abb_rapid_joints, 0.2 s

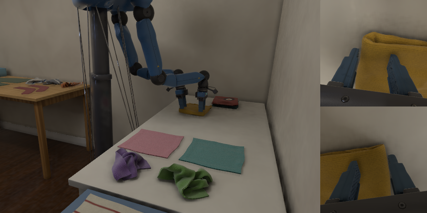R joints 4 9 87 -1 -95 -133, 495 -250 851, 1 -2 -100, -78 -63 0, 47. L joints -47 14 79 1 -81 -5, 414 -144 851, 13 -17 -98, 78 63 0, 48. Torso joints 767. Base. Camera -435 -1427 1287, 44 85 -28, 89 -45 2
T_ROB_R: MoveAbsJ [4.2,9.1,86.8,-0.9,-95.2,-133.0], vmax, fine, tool0;
T_ROB_R: g_MoveTo 47.4;
T_ROB_L: MoveAbsJ [-46.7,14.0,79.4,1.0,-80.9,-4.5], vmax, fine, tool0;
T_ROB_L: g_MoveTo 47.9;
Set_torso [766.8];
Set_base [0.0,0.0,0.0];

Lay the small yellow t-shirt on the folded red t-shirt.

T_ROB_R: MoveAbsJ [4.4,8.8,85.3,-0.8,-93.5,-132.3], vmax, fine, tool0;
T_ROB_L: MoveAbsJ [-46.7,13.9,77.8,1.0,-79.1,-5.6], vmax, fine, tool0;
Set_base [0.1,0.0,0.0];
